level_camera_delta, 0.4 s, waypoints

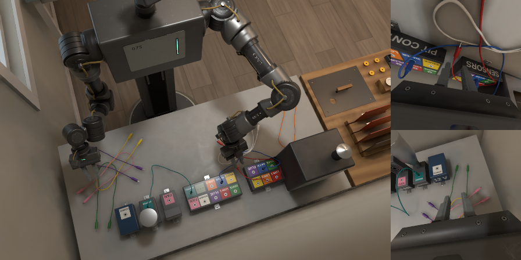R -388 1326 259, 21 76 -61, -95 0 -31, 26. L 227 1426 340, 30 82 -49, 86 0 52, 26. Base. Camera 1489, 2 94 33, 100 -2 0

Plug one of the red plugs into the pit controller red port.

R500500500 L499511497542508521496 B500500500
